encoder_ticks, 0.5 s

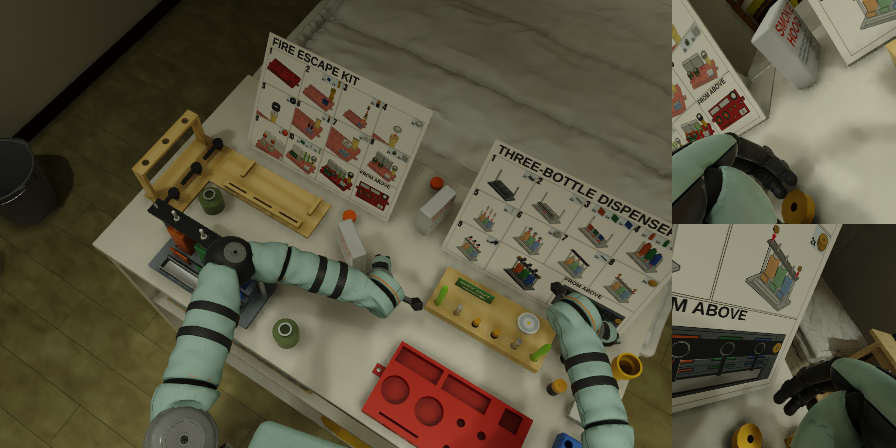R joints 90 42 -79 57 85 -100 129, 700 -279 53, 0 0 -100, 51 -86 0, 48, tips 12 9 105, 20 69 106, 5 70 106. L joints 91 48 -90 97 77 -95 138, 596 155 19, 0 0 -100, -86 -50 0, 33, tips 13 -16 105, 20 -62 106, 5 -61 106. Torso joints 171. Base. Camera 158 -6 1192, 38 24 -89, 54 -84 0
3070,2530,1154,2695,3014,908,3519,48,12,9,105,20,69,106,5,70,106,3088,2595,1028,3147,2927,968,3613,33,13,-16,105,20,-62,106,5,-61,106,171,0,0,2048

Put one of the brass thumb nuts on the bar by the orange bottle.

3070,2530,1154,2696,3014,908,3519,48,12,9,105,20,70,106,5,70,106,3082,2592,1026,3144,2918,972,3615,6,13,-24,105,20,-49,106,5,-50,106,171,0,0,2048
